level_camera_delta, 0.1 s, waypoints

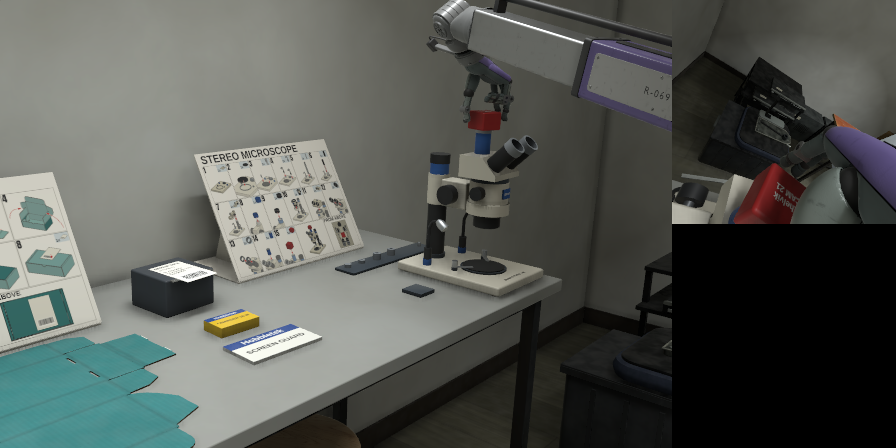R 330 162 1648, 1 100 0, 88 -1 48, 81, tips 15 -1 122, 24 95 122, 6 96 123, -9 32 78, -18 32 70. Base. Camera 530, 1 24 97, 100 -3 0

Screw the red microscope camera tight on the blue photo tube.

R500500500500455501501t499499500i500500500m500500500r500500499l500500501 B500500500
